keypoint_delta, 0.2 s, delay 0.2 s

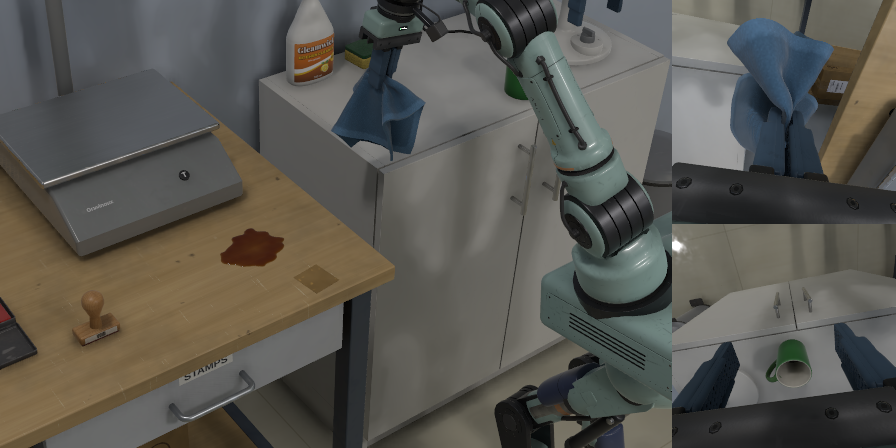R 499 893 1875, 0 100 0, -81 0 -59, 94. L 98 922 1655, -16 99 -1, -80 -14 -59, 8. Camera 1941, 2 60 80, 100 -3 0

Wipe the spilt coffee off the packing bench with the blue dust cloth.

L460488399490497501482498496
